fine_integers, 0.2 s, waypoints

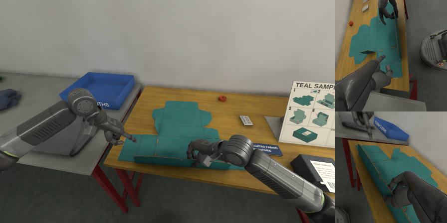R 416 -49 44, -11 20 -97, 81 59 3, 0, tips 22 30 126, 23 46 119, 6 35 104, -13 104 122, -28 101 104. L 406 287 111, -18 33 -93, -48 80 37, 0, tips 31 -81 91, 27 -144 97, 5 -40 64, -10 -37 58, -21 -37 55. Base. Head 7 38. Camera 106 12 586, 74 10 -66, 13 -99 -1
41557,-4909,4387,-13262,-26274,-1992,0,2192,2984,12573,2308,4588,11912,555,3479,10382,-1277,10432,12191,-2781,10146,10387,40574,28737,11074,7975,-28895,-5640,0,3146,-8143,9083,2664,-14359,9706,548,-3999,6364,-1020,-3748,5823,-2102,-3723,5454,0,0,0,1295,6659

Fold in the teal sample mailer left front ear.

41398,-4966,3819,-13224,-26247,-1898,28,1750,5401,11822,1896,3615,11351,604,2771,9684,-1283,10449,12187,-2812,10304,10352,36269,28414,10755,7972,-28824,-5624,0,3098,-8142,9127,2672,-14355,9712,551,-3949,6410,-989,-3681,5888,-2049,-3735,5430,8,8,-5,1288,6661
